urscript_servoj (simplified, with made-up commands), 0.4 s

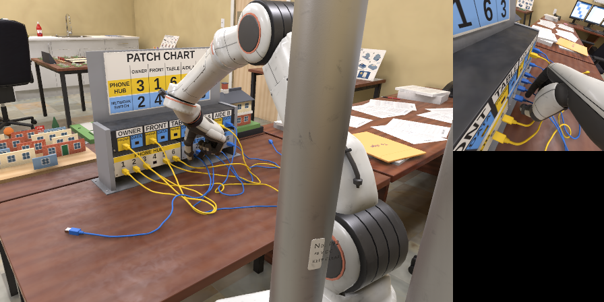R joints -16 31 91 -66 51 110, 786 92 71, 34 16 -92, 41 -91 -1, 9, tips 22 44 177, 22 88 178, 9 62 106, -14 58 93, -31 55 85. Torso joints 369. Base. Camera -305 305 508, 90 -26 -36, -27 -96 2
servoj([-0.2800, 0.5475, 1.5818, -1.1441, 0.8877, 1.9283])
rq_move(237)
set_thumb([0.022, 0.044, 0.177])
set_index([0.022, 0.088, 0.178])
set_middle([0.009, 0.062, 0.106])
set_ring([-0.014, 0.058, 0.093])
set_little([-0.031, 0.055, 0.085])
set_torso([0.369])
set_base([0.000, 0.000, 0.0000])

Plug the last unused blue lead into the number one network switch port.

servoj([-0.2834, 0.5519, 1.5817, -1.1476, 0.8875, 1.9357])
rq_move(236)
set_middle([0.009, 0.061, 0.106])
set_little([-0.030, 0.055, 0.085])
